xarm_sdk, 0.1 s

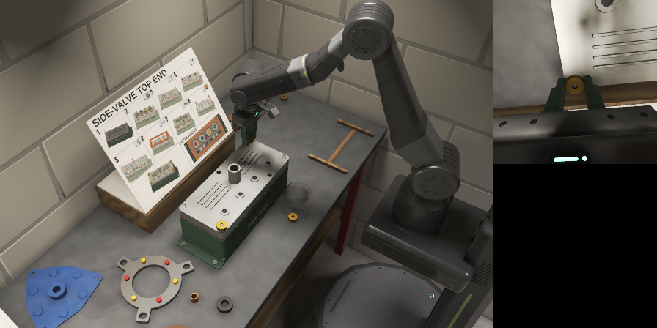R 578 95 154, 0 0 -100, 1 100 0, 27. Base. Camera -27 995 1149, 39 -58 -71, -82 -57 0
arm.set_servo_cartesian([577.7, 95.2, 154.1, -179.9, 0.0, 179.2])
arm.set_gripper_position(208)
base.move(0.0, 0.0, 0.0)

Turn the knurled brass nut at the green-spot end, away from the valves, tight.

arm.set_servo_cartesian([578.1, 95.0, 155.3, -179.9, -0.1, 153.7])
arm.set_gripper_position(0)
